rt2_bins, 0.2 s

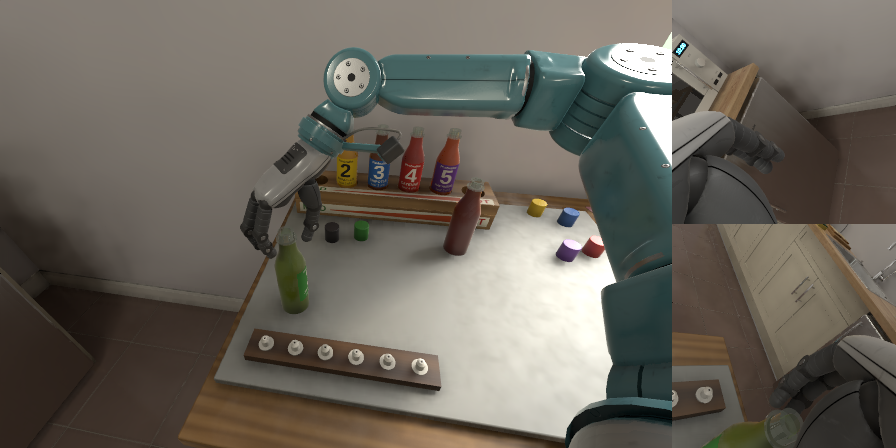R 492 -179 163, 0 5 -100, 9 99 5, 43, tips 15 18 124, 24 76 125, 7 75 126. L 402 398 323, 0 0 -100, -100 0 0, 96, tips 15 12 123, 21 -106 124, 4 -106 125. Base. Head -36 39. Camera 193 -50 447, 64 -45 -63, -58 -81 0

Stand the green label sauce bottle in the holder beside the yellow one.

0 128 128 124 128 128 128 143 128 128 128 128 128 128 128 128 128 128 128 128 128 128 128 0 128 128 128 128 128 128 128 128 128 128 128 128 128 128
